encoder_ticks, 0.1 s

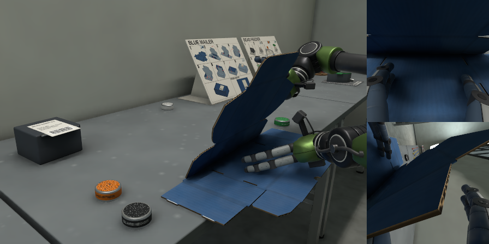R joints 20 16 75 51 -95 -92, 593 -169 164, 25 97 2, 0 -2 100, 126, tips 0 -76 145, 12 74 147, -12 74 147. L joints -43 -5 82 5 -9 99, 520 -75 18, 90 0 -44, -3 -100 -6, 126, tips 0 76 145, 12 -74 147, -12 -74 147. Torso joints 628. Base. Camera 238 573 317, 61 -73 -30, -77 -64 1
2274,2235,2899,2626,970,998,126,0,-76,145,12,74,147,-12,74,147,1560,1991,2980,2103,1945,3179,126,0,76,145,12,-74,147,-12,-74,147,628,0,0,2048

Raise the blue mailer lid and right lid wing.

2283,2284,2782,2729,1032,967,126,0,-77,144,12,74,147,-12,74,147,1559,1994,2964,2149,1945,3135,118,0,74,146,12,-74,147,-12,-61,151,627,0,0,2048
